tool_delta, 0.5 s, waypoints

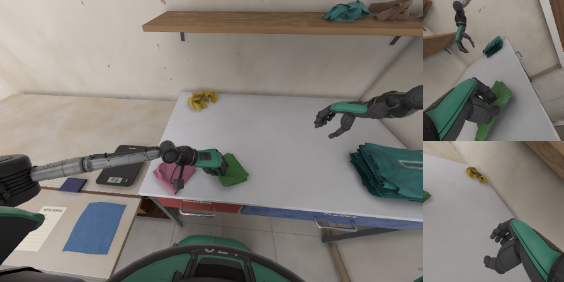R 400 357 352, 0 100 1, -34 -1 94, 40, tips 15 20 124, 21 74 125, 4 74 125, -13 75 122, -27 77 109. L 26 501 259, 30 95 3, -94 30 -15, 2, tips 16 -40 123, 20 -57 125, 4 -57 125, -12 -55 122, -28 -56 109. Base. Head 6 46. Camera 1352, -1 76 65, 100 1 0

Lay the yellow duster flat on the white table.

R500500500500500500501t500500500i500500500m500500500l500500500 L501505494472498490522t499514501i501489500m500489500r500486500l500485500 B500500500
